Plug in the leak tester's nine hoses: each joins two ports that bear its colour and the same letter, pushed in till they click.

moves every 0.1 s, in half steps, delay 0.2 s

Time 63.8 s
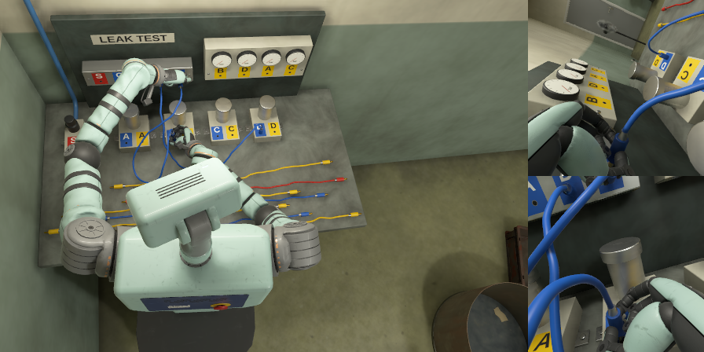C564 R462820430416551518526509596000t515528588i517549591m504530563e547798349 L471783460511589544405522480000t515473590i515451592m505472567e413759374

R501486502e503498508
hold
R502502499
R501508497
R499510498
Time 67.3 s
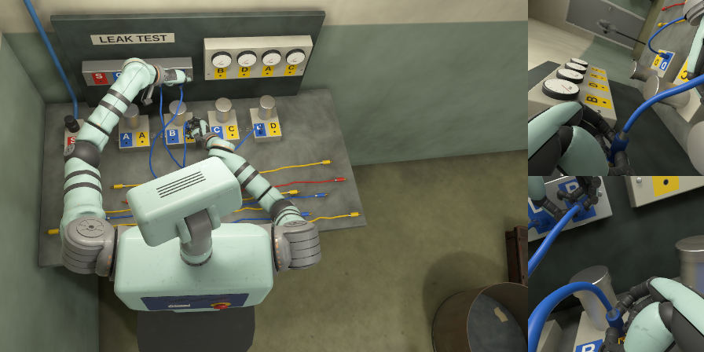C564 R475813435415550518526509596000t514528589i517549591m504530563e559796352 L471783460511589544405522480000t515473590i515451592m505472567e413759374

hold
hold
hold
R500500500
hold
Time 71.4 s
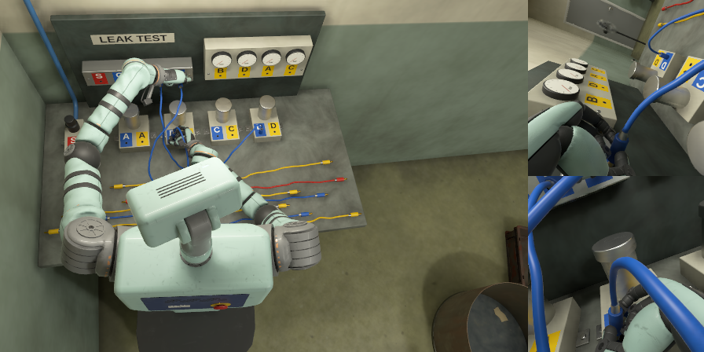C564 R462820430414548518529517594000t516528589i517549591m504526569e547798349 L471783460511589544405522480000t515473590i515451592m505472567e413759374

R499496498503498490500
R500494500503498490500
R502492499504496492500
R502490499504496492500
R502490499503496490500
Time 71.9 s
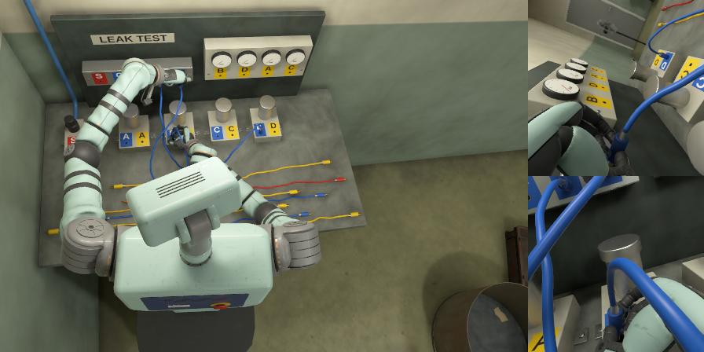C564 R462820430418554517527512595000t516528589i517549592m504526570e547797350 L471783460511589544405522480000t515473590i515451592m505472567e413759374

R499492498503496490500
R499492498504496492500
R500490500504496492500
R502490499503496490500
R506490498503496490500
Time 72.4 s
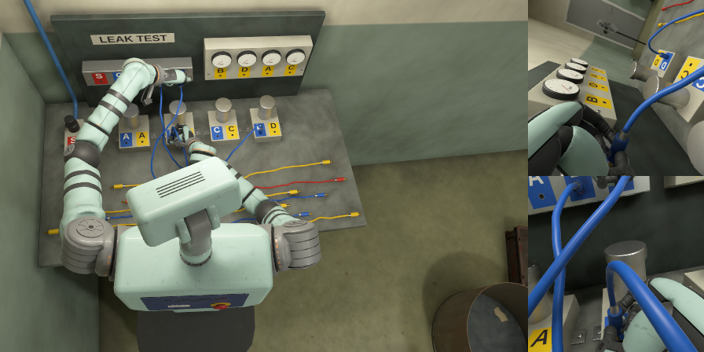C564 R462819430421560516525507597000t516528589i517549592m504526570e547796352 L471783460511589544405522480000t515473590i515451592m505472567e413759374

R514490497504496492500
R529486499503498495500e535494511
R546484499e550494510
R546484499
R538488500
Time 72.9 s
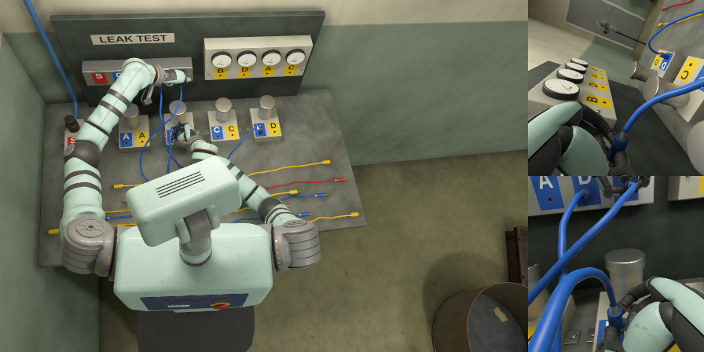C564 R467816430426565515522502597000t516528589i517549592m504526570e554795354 L471783460511589544405522480000t515473590i515451592m505472567e413759374

R523492499
hold
hold
hold
R487502500501500502500 L500498500
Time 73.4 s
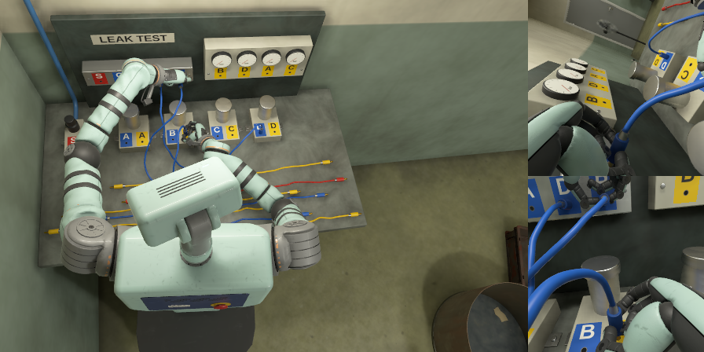C564 R474814430425565515522502597000t516528589i517549592m504526570e559795354 L471783460511589544405522480000t515473590i515451592m505472567e413759374

R472506499
R461510498499502503500
R456512500497502505500
R462516500499502504500
R474518498499502503500
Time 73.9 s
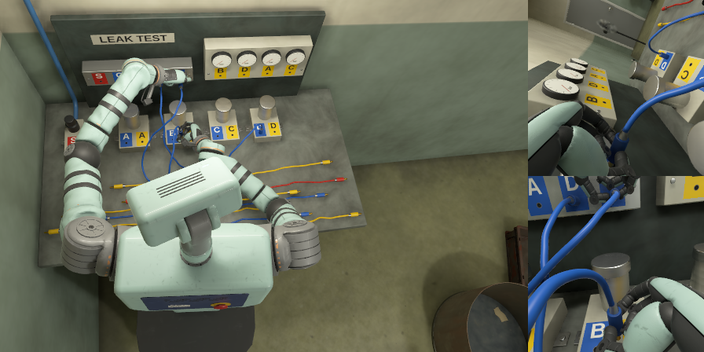C564 R467816430424563515523503597000t516528589i517549592m504526570e552795354 L471783460511589544405522480000t515473590i515451592m505472567e413759374

R489516498
R497512499
R502512499e501498504
R502512499e501498504
Re501498502
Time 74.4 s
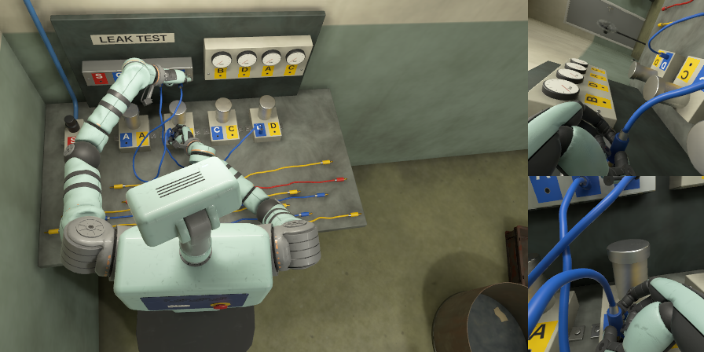C564 R462821430423562516523504597000t516528589i517549591m504526570e548796353 L471783460511589544405522480000t515473590i515451592m505472567e413759374

hold
hold
R501496502
R501486502
R501486502
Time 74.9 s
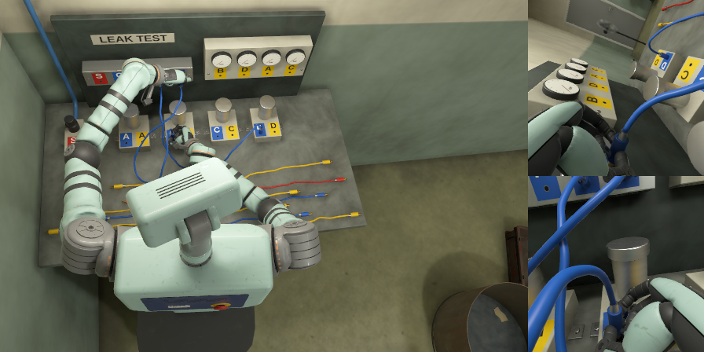C564 R462821430423562516523504597000t517528589i517549591m504526570e548795353 L471783460511589544405522480000t515473590i515451592m505472567e413759374

R503494501
R502502499
R502508499
R500510500
R499510498
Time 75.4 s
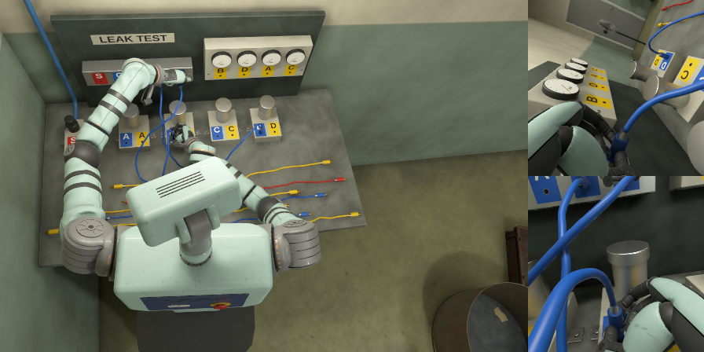C564 R462820430423562516523504597000t516528589i517549592m504526570e548795354 L471783460511589544405522480000t515473590i515451592m505472567e413759374

hold
R502508499
hold
hold
R502494499
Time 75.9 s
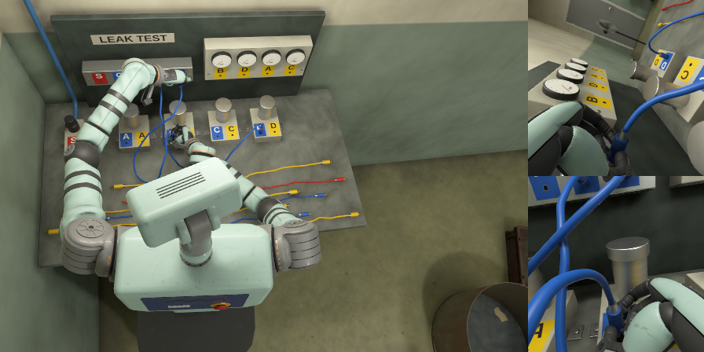C564 R462821430423562516523504597000t516528589i517549591m504526570e548795354 L471783460511589544405522480000t515473590i515451592m505472567e413759374

R501486497
R501486497
hold
R501502497
R501508497
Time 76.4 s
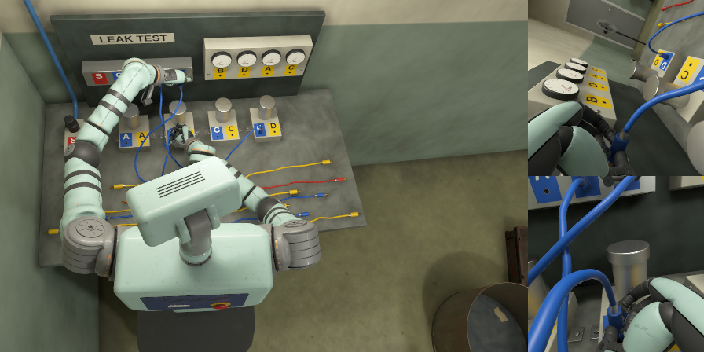C564 R462820430423562516523504597000t516528589i517549592m504526570e548795353 L471783460511589544405522480000t515473590i515451592m505472567e413759374

R502510499
R502510499
hold
hold
hold
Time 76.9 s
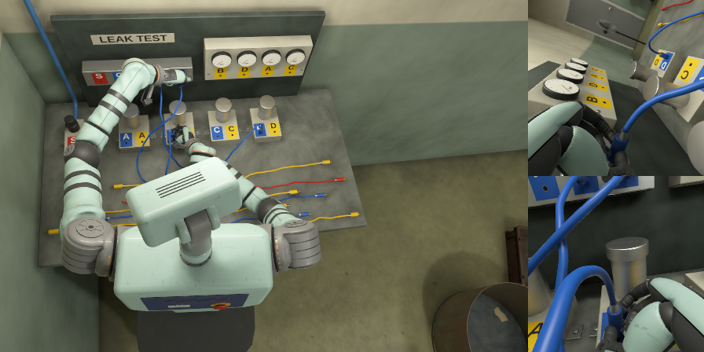C564 R463821430423562516523504597000t516528589i517549591m504526571e548796353 L471783460511589544405522480000t515473590i515451592m505472567e413759374

hold
R500496500501500496500
R503488501500498494500
R511478501500498494500
R521474499500500494500e523494511
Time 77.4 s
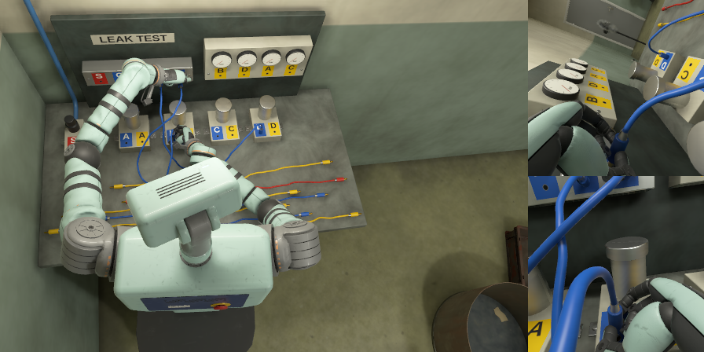C564 R463821430424564516523504597000t516528589i517549592m504527571e548795353 L471783460511589544405522480000t515473590i515451592m505472567e413759374

R534476499
R544480500e545494508
R542484499e542494507
R529488499500498500500
R516494499
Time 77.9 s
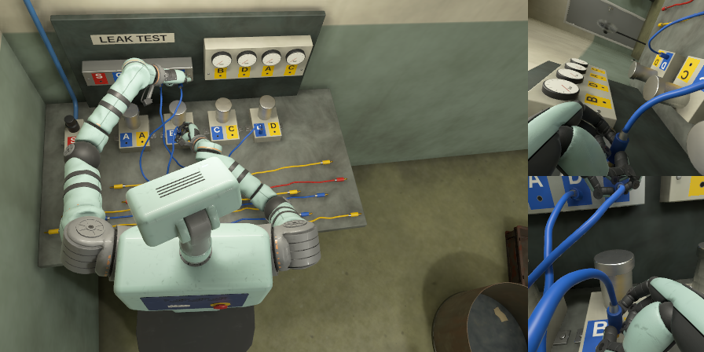C564 R471816430427566516523503597000t516528589i517549592m504527571e558794355 L471783460511589544405522480000t515473590i515451592m505472567e413759374

hold
hold
hold
R497500499
R487502500
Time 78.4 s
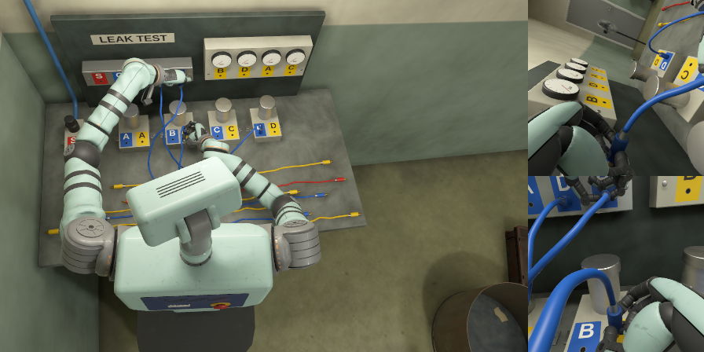C564 R474815430426566515522503597000t516528589i517549592m504527571e560794355 L471783460511589544405522480000t515473590i515451592m505472567e413760374

R475506500501502502500
R461508498
R457512498501502504500
R463516498
R474516498
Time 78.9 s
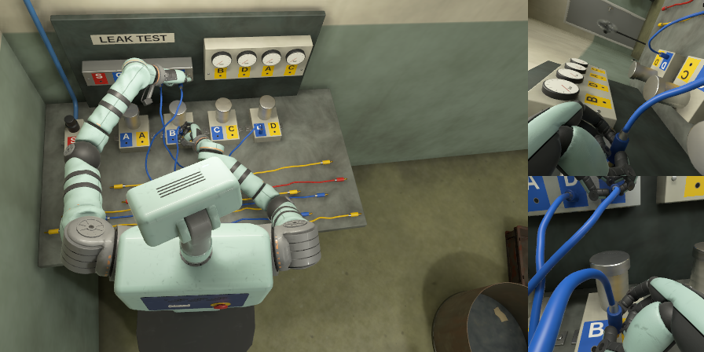C564 R467817430426565516523503597000t516528589i517549592m504527571e552795355 L471783460511589544405522480000t515473590i515451592m505472567e413759374

R485514499
R496514499
R502512499
R504512499498500501500
R502512499
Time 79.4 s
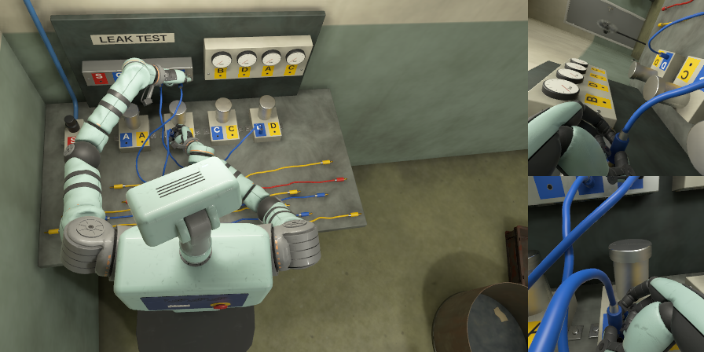C564 R462821430425564516523502597000t516528589i517549592m504527571e548795354 L471783460511589544405522480000t515473590i515451592m505472567e413759374

hold
hold
hold
L499498504503498501500
L499498509506496500500
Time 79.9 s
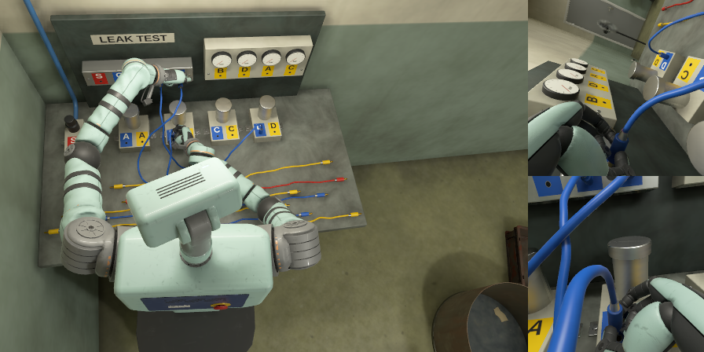C564 R462822430425564516523503597000t516528589i517549591m504527571e548795354 L471783460511589544405522480000t515473590i515451592m505472567e413759374

L496500514505502503500
L494502515504506505500
L497500510501504504500
hold
hold
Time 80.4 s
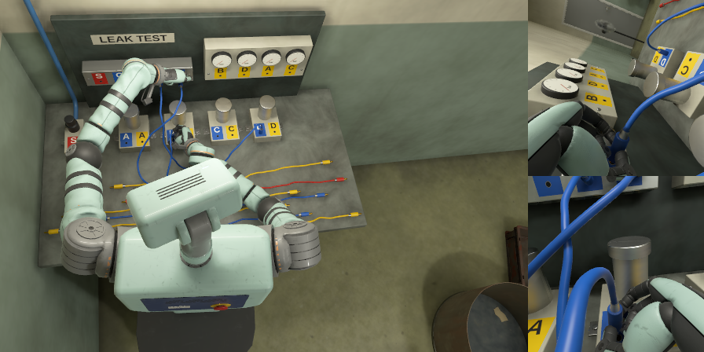C564 R462822430425564516523503597000t516528589i517549591m504527571e548795354 L471783462510588547404521482000t516473589i516451591m505472567e414759374

hold
L498498501497502499500t499492497i501508496
L500496494496502499500t500497499i501503499
L501496485t500501500i501500500
L502498476t501501500i500499500
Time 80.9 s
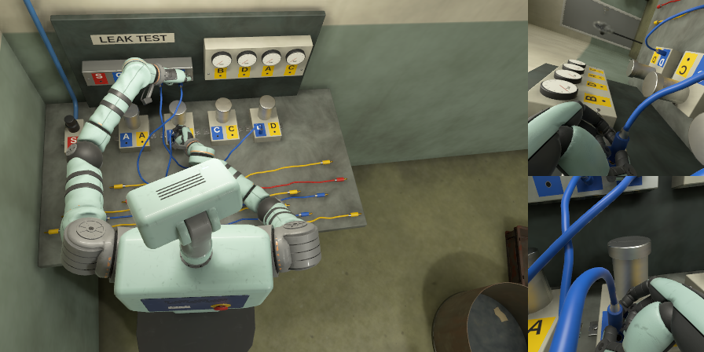C564 R462822430425564516523503597000t516528589i517549591m504527571e548795354 L471783462510588546404520483000t516473590i515451592m505472567e414759374

L506498468500502500500t501502499i500498499
L506496468t500502499i499498499
L504496482t499503500i499496499m500498499
L500498494t499501501i499496500m500497499
Lt499500501m500495499
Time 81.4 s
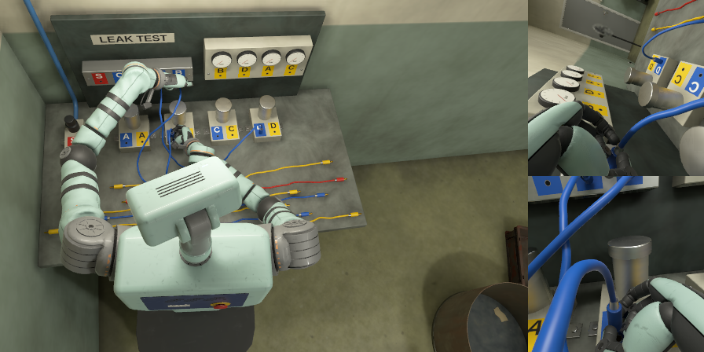C564 R462822430425564516523503597000t517528589i517549591m504527571e548795354 L471783455510588546403520483003t516476589i515448591m505472567e409762372

Lm501494497
Lm501496499
hold
L502498499t500495500i501505500m500498499
L503498501501502502500
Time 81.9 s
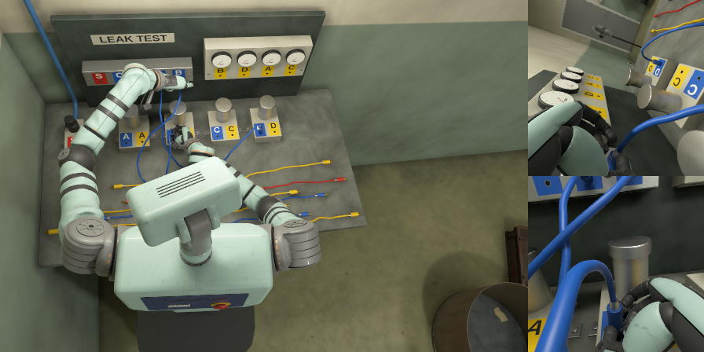C564 R462822430425564516523503597000t517528589i517549591m504527571e548795354 L471783455511589545403520483009t515477590i514445591m505465564e409762371

L503498501
Lt499500500i500505500
Lt499503500
Li500505500
Li501505500
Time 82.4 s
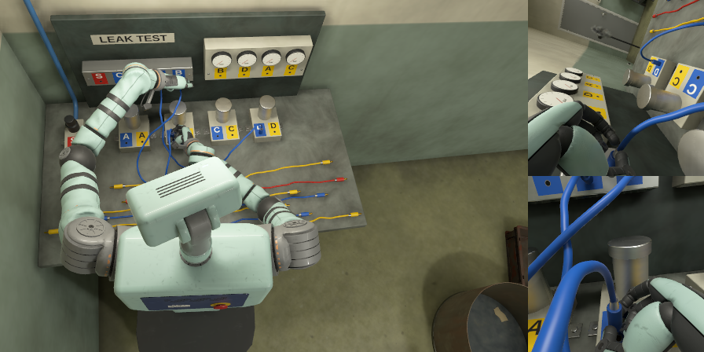C564 R462822430425564516523503597000t517528589i517549591m504527571e548795354 L472783456510588545403519484003t515473590i515451592m505464563e410761372

Lt500501500i500505500
Lt500497499i500501499m500500499
Lt501492497i501504496m500500498
Lt502488495i502508494m500500497
Lt502486494i502511493
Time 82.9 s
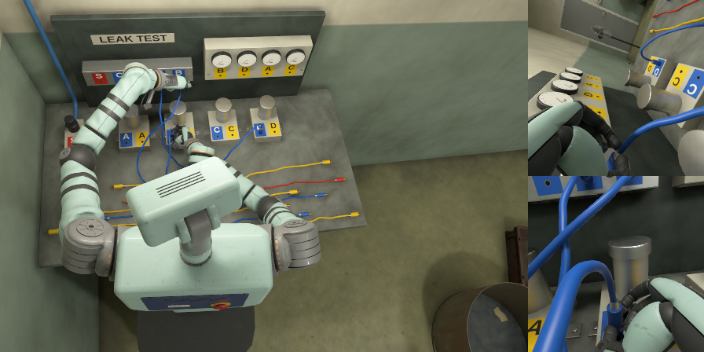C564 R462822430425564516523503597000t517528589i517549591m504527571e548795354 L472783456510588545403519484003t514475590i516456592m505464563e410761372

L502494499m500500497
L501490504
L498494511t501491497i501508496m500500497
L494500519t501491496
L492502526t500490495i501509494m500500497
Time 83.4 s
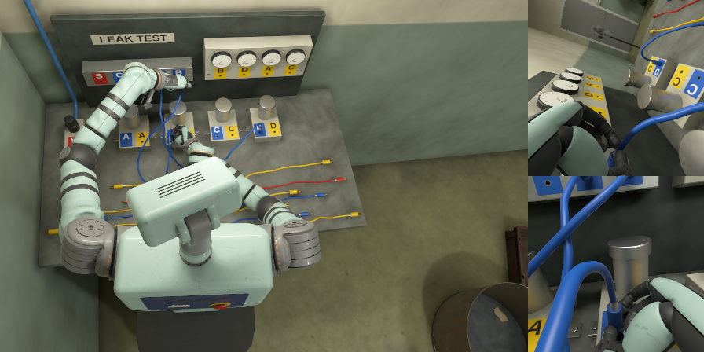C564 R462822430425564516523503597000t517528589i517549591m504527571e548795354 L472783456510589545403519484000t515472590i517456591m506463558e411761372

L491504530t499488495i501511493
Rm501502495 L491504529t500487494i502512492m500500498
Rm501502494 Lm500500498
Rm501502494 L493502517m500499498
Rm500502494 L495498510
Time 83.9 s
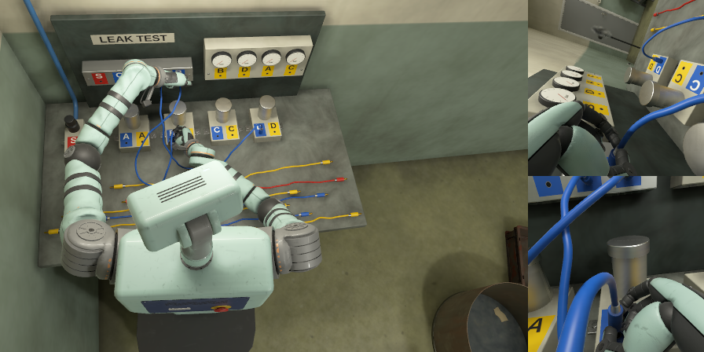C564 R463822429425564516523503597000t516528589i517549591m505528569e548795354 L471783458511588546403519485000t517472589i516456591m506463555e413760374

Rm500500498 L497496505
Rm499499502 L498496501
L500494500
hold
hold
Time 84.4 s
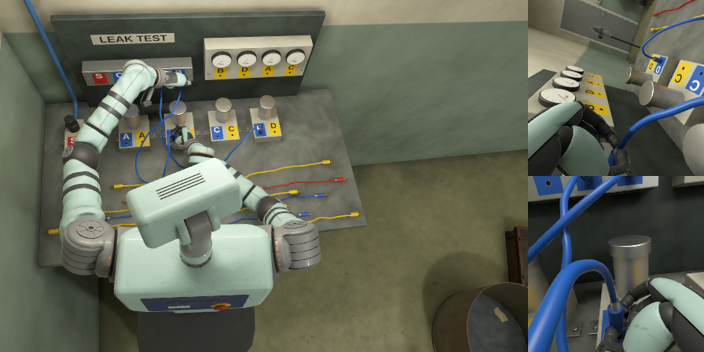C564 R462822430425564516523503597000t516527589i517548590m505529565e548795354 L471783458510588546403519485000t516472590i516456592m506462553e412760373

hold
hold
hold
hold
hold
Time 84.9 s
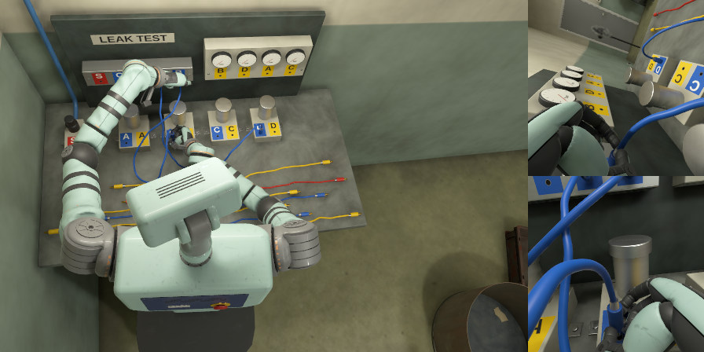C564 R462822430425564516523503597000t516527589i517548590m504529566e548795354 L471783458510588545403519485000t516472590i516456592m506462553e412760373

hold
hold
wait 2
R504504499
hold
R503504497
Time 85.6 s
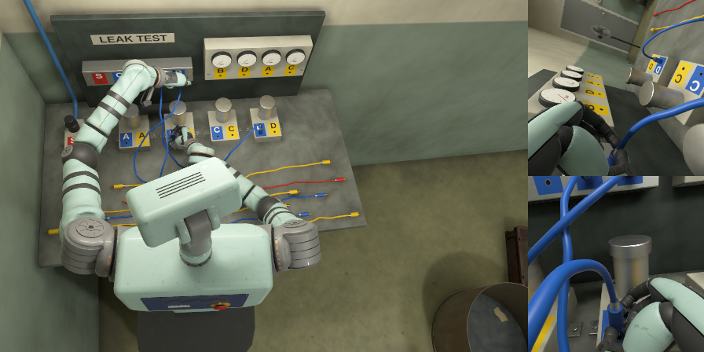C564 R462822430425564516523503597000t516527589i517548590m504529566e548795354 L471783458510588545403519484000t516472590i516456592m506462553e412760373

R505504496
R504506499
R502506499
hold
Rm501499503
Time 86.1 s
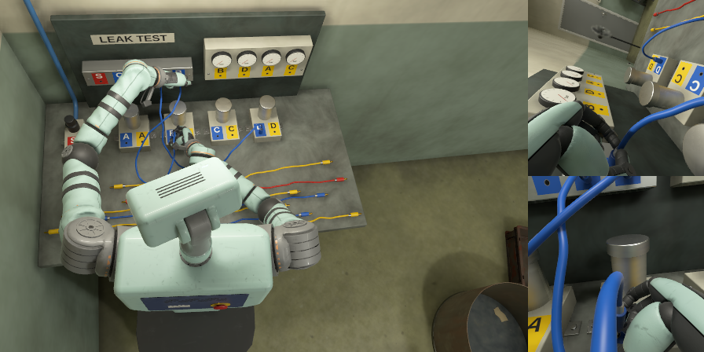C564 R463823429425564516523503597000t516527589i517548589m504529566e549795354 L471783458510588545403519484000t516472590i516456592m506462553e412760373

Rm501499504
Rm501499505
Rm500501505
Rm500502504
Rm499503502
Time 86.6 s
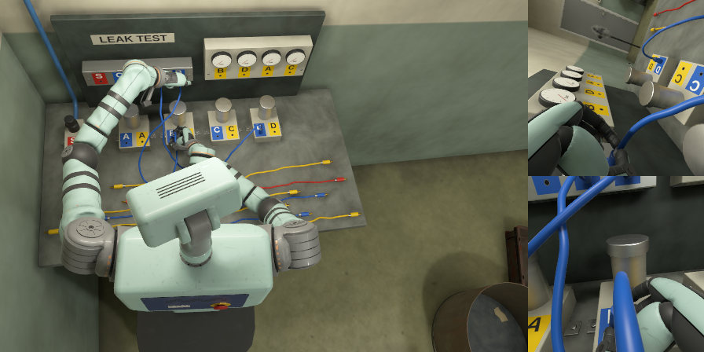C564 R463823429425564516523503597000t516527589i517548590m505527568e549795354 L471783458510588545403519484000t516472590i516456592m506462553e412760373

R496504501
R497504503
R497504503
R499502503
R501498502e503494508
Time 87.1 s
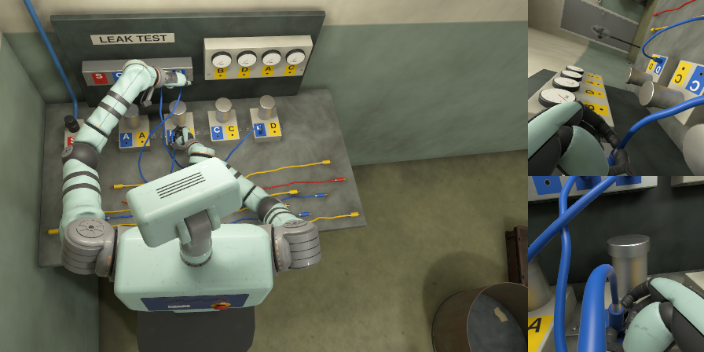C564 R462822430425564516523503597000t516527589i517548590m504528568e548795354 L471783458510588545403519484000t516472590i516456592m506462553e412760373

R500494500
R500490500
R502490499
R502492499
hold
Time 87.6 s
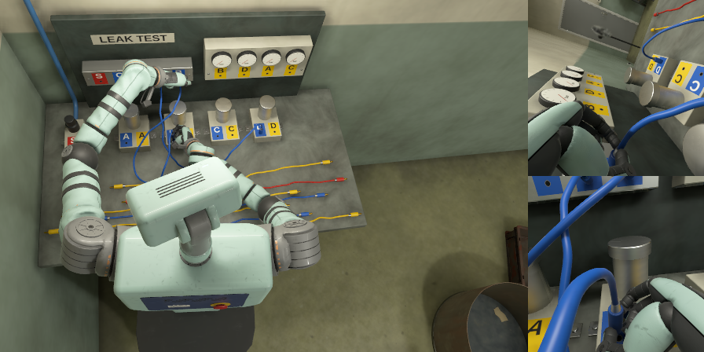C564 R462821430425564516523503597000t515527590i517548590m504529569e549794355 L471783458510589545403519485000t516472590i516456592m506462553e411760373

hold
hold
hold
R501496497
R504496492
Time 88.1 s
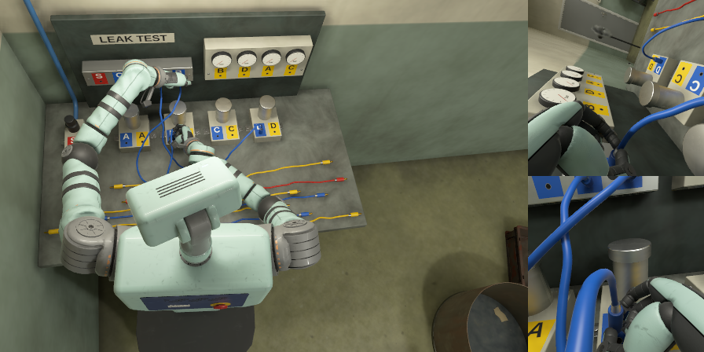C564 R462821430425564516523503597000t515527590i517548591m504529569e549794355 L471783458510588545403519484000t516472590i516456592m506462553e411760373

R507496489
R506498492
R503500497
R502502499
R500504500
